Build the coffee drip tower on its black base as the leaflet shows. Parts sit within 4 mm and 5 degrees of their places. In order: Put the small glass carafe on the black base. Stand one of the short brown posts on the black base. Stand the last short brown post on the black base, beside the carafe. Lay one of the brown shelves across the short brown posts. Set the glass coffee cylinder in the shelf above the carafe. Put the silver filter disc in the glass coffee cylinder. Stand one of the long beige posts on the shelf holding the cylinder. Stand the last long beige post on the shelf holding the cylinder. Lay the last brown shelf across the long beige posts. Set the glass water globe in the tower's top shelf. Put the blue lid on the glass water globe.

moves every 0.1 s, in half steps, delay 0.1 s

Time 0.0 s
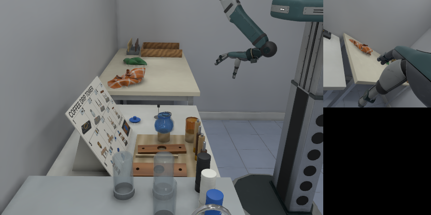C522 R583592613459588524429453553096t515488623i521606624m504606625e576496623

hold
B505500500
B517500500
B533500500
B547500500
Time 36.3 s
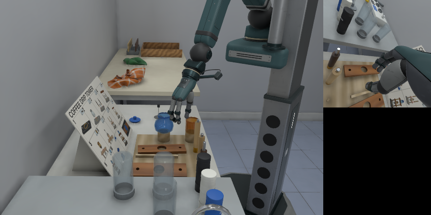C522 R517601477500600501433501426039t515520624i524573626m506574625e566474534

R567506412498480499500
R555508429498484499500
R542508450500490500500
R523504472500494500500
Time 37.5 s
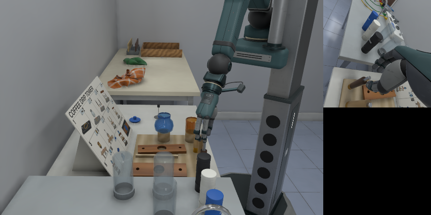C522 R534607453500600500448500415033t515523624i524570625m506572625e573482523

R500564500t500501500i500499500m501500500
R500560500t500498500i500501500m500499500
R500548500
R501534502
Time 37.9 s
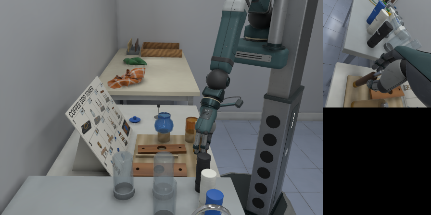C522 R534620453500600500448500415030t515525624i524569625m506571625e571492519

R500516500
R500504500
hold
hold
Rt500504500i500495500m500496500
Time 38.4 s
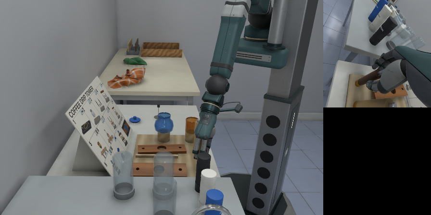C522 R534624453500600500448500415032t515523624i524570625m506571625e570496518

hold
Rt500504500i500495500m500496500
Rt500504500i500495500m500496500
Ri500495500m500496500
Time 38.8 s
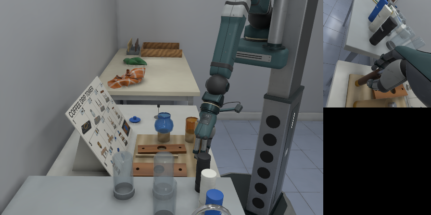C522 R534624453500600500448500415024t515527624i524565625m506566625e570496518

Rt500503500i500495500m500496500
Rt500504500i500495500m500496500
Rt500499500i500499500m500496500
Rm500496500
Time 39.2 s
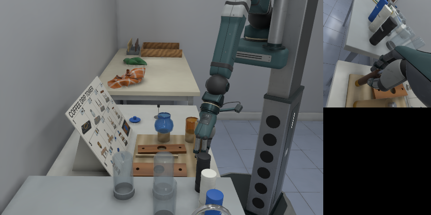C522 R534624453500600500448500415017t515529624i524561626m506562625e570496518

Rt500504499i500497499m500500499
Rt500510498i499495499m500499499
Rt500508498i499496499m500500499
hold
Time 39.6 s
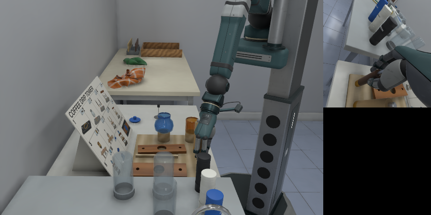C522 R534624453500600500448500415016t515530624i524560626m506562625e570496518

Rt501507498i499496498m500497499
hold
hold
R500478500
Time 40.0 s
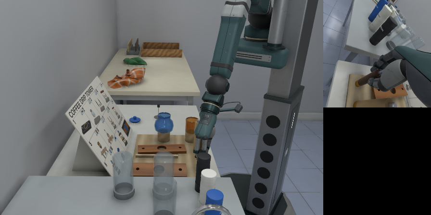C522 R534624453500600500448500415015t515530624i524560625m506562625e570496518

R499452502i500495499
R499424504t501508498
R495406509500502500500i499495499
R488394517500504500500t502509498m500496499
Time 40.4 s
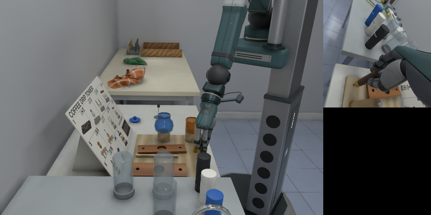C522 R534613454500600500448500415015t515530624i524559625m506562625e571489520

R480392530500506500500i499495498m500496498
R474396542500508500500t502510498i499494498
R468402551501510498500m500496498
R461410559501514498500
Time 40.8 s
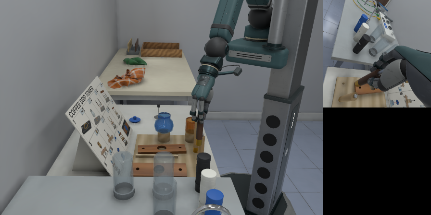C522 R530591460500600499443499418015t516531624i524559625m506561625e574472530

R455418566500514500500
R448426574502516501500
R444432579502518501500
R441440582500520500500
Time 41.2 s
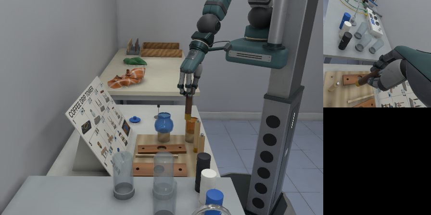C522 R521575474500600500435500424015t516531624i524559625m506561625e576459543

R437446583500520500500
R434454586502520499500
R431458590502522499500
R428464591500522500500
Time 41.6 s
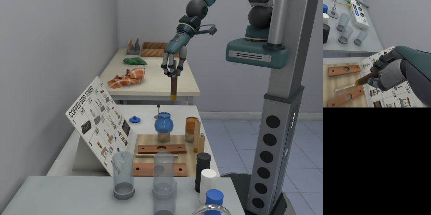C522 R508564491500600500424500435015t516531624i524559625m506561625e577452554

R426470590500522500500
R426478590502522501500
R422482591500522500500
R422488591500522500500
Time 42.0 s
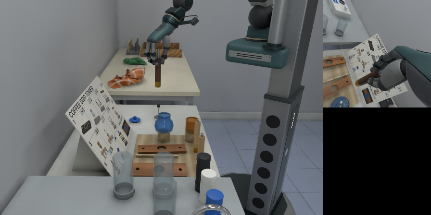C522 R493558509500600500415500448015t516531624i524559625m506561625e575450563

R420494591500522500500
R419500588500522500500
R417506587499520502500
R417512586501520502500
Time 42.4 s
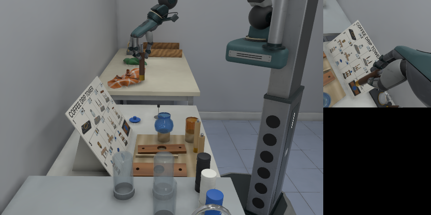C522 R479557525501600500408501461015t516531624i524559625m506561625e569452568

R416518583500518500500
R415526581500518500500
R414532576499516502500
R417540573499514502500
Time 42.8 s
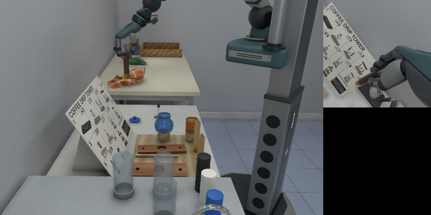C522 R462561541501600500403501474015t516531624i524559625m506561625e558458572

R417546567499514502500
R417556560500512500500
R418566555500510500500
R425576546501508502500
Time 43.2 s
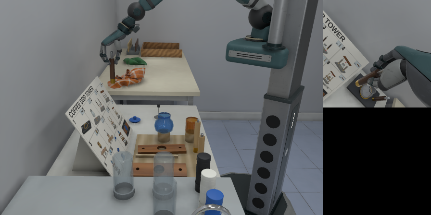C522 R442572556501600500401501485015t516531624i524559625m506561625e546471576

R430582537501506502500
R437590529499506502500
R445598521
R459604512499502502500
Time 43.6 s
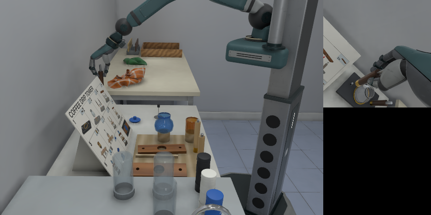C522 R428590564501600500401501490015t516531624i524559625m506561625e534491578

R469602505
R483586501
R492566500
R498534499
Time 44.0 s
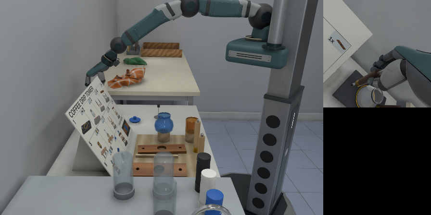C522 R423609565501600500400501491015t516531624i524559625m506561625e528512579

R501512498499500502500
hold
hold
R499510498
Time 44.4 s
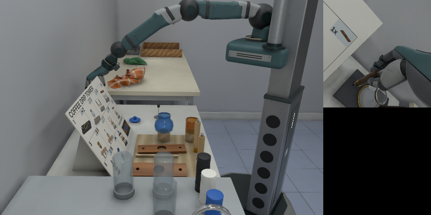C522 R422612565500600500400500491015t516531624i524559625m506561625e527516579

R497522497
R499528498
R499526498
R501530498
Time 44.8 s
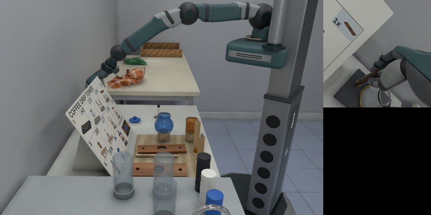C522 R422616564500600500400500490015t516531624i524559625m506561625e527520578

R500530500
R502522501
hold
hold
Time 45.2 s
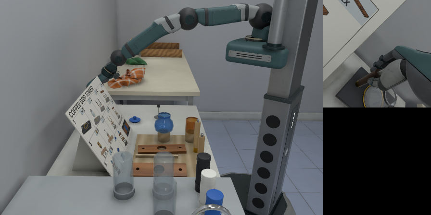C522 R422621564500600500400500490015t516531624i524559625m506561625e527526578

R500502500
hold
Rt501508498i499496499m500498500
Rt500503500i500499500m500499500
Rt500499500i500501500m500501500
Rt500497500i500503500m500503500
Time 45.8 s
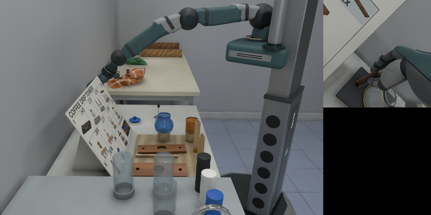C522 R422621564500600500400500490015t516531624i524560626m506562625e527526578

Rt500495500i500505500m500505500
Rt500491500i500512500m500510500
Rt500494500i500509500m500507500
hold
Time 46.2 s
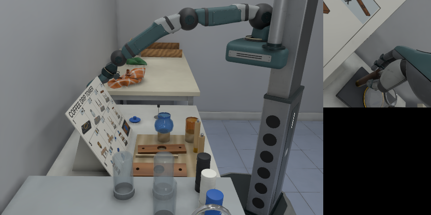C522 R422622564500600500400500490026t515525625i524565626m506567625e527526578

hold
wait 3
R500494500
R500476500
R500456500
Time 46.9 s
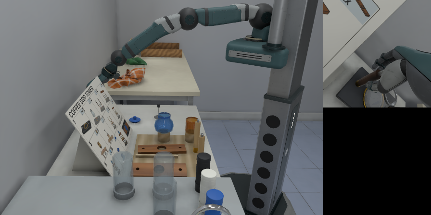C522 R422621564500600500400500490034t515522624i524571626m506571625e527526578

R500438500
R504430501
R513434504
R532446506
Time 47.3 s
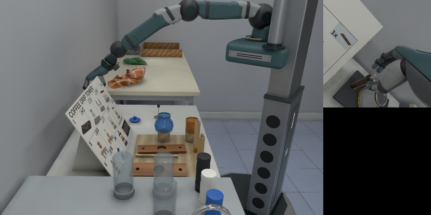C522 R422610564500600500400500490035t515522624i524571626m506571625e528515578

R563460500
R592470495498500499500
R610478483496500499500
R614484470497498497500
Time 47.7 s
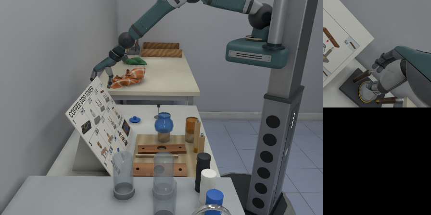C522 R434601564499600499400499490035t515522624i524571626m506571625e532494578

R610490456497496497500
R606494449497494497500
R602498441497492497500
R598498434496490499500
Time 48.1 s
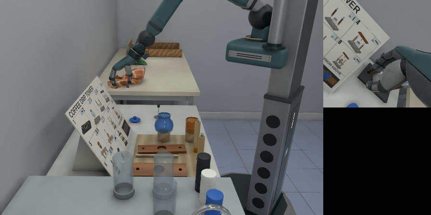C522 R457598556500600497401499488035t515522624i524571626m506571625e541478575

R594498424496488499500
R591498421497486497500
R588500418497484497500
R585502413497482497500
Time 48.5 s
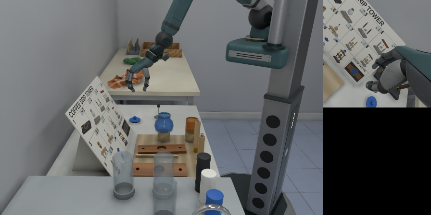C522 R474597544500600494402499481035t515522624i524571626m506571625e548470568

R582502410497482497500
R579500407497480497500
R575500406496480499500
R574502403496478499500
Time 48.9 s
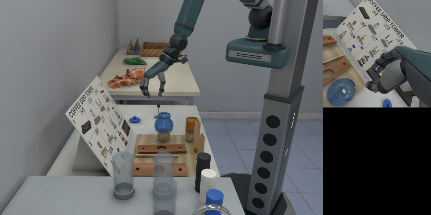C522 R493598525503600493406500467035t515522624i524571626m506571625e554467559

R572502401499478498500
R570502400499478498500
R568502400498478499500
R569504398498478499500
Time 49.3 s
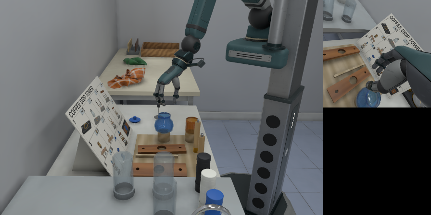C522 R508598505505600492412501452035t515522624i524571626m506571625e560467549

R568504395498478499500
R565504397499478498500
R563506396499478498500
R563506396498478499500
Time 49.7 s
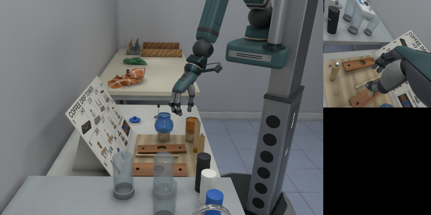C522 R521599484507599492421501439035t515522624i524571626m506571625e566469539

R563508398498478499500
R560510405498480499500
R553510424498484499500
R542510446498488499500
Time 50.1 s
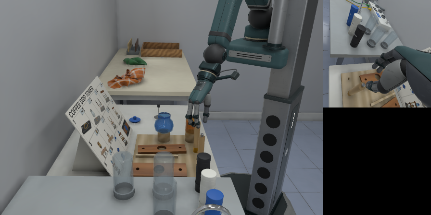C522 R532600466509599493430501428035t515522624i524571626m506571625e572474529

R525506472
hold
hold
hold
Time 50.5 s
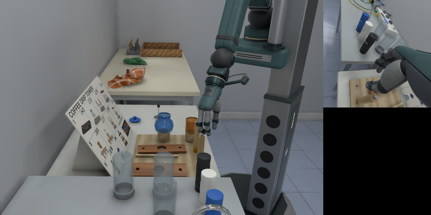C522 R539602457509599493435501424035t515522624i524571626m506571625e575476526

B500500497
R500500500 B500500490
B500500479
B500500468
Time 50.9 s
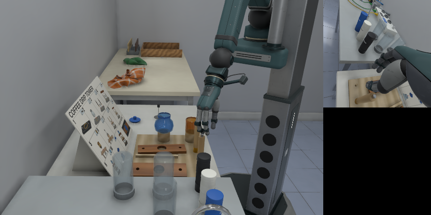C522 R537602458509599493434501425035t515522624i524571626m506571625e574476526

R498500501 B500500457
B500500448
B500500439
R500500502500500500500 B500500432
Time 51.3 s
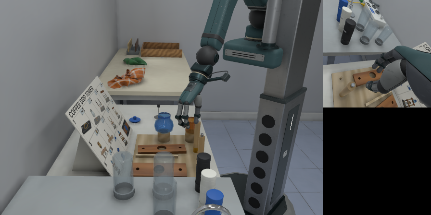C522 R524602468508599492426501433035t515522624i524571626m506571625e569476532

B500500426
B500500422
R500498502 B500500419
B500500417
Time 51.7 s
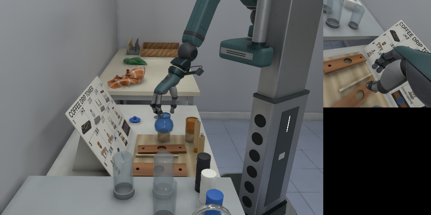C522 R501602495506599490412501452035t515522624i524571626m506571625e560476545

B500500417
B500500418
R500500500 B500500422
B500500427
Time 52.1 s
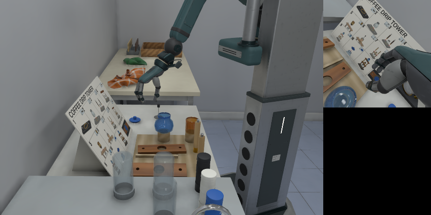C522 R485602527504599489403501474035t515522624i524571626m506571625e554476561

B500500433
B500500440
B500500449
R502500499 B500500459
